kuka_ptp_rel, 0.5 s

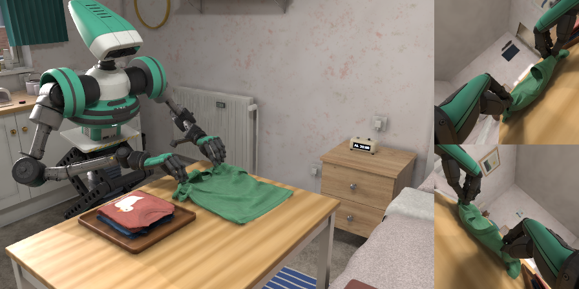R joints 20 38 -38 122 -25 -31 48, 550 -63 45, 72 18 -67, 57 39 73, 0, tips 15 42 125, 22 54 127, 4 51 126, -13 47 122, -28 49 109. L joints 12 40 -28 124 -18 -26 43, 550 109 47, 72 -17 -67, -58 37 -73, 0, tips 12 -44 123, 21 -48 125, 5 -52 127, -13 -47 122, -28 -49 109. Torso joints 170. Base. Camera 1448 -928 604, -61 72 -33, 76 65 -2

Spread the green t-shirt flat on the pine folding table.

R: PTP_REL {A1 -10.37, A2 -2.97, A3 6.68, A4 0.49, A5 -13.07, A6 8.02, A7 4.09}
L: PTP_REL {A1 -9.98, A2 -4.64, A3 7.19, A4 0.10, A5 -9.62, A6 9.40, A7 1.18}
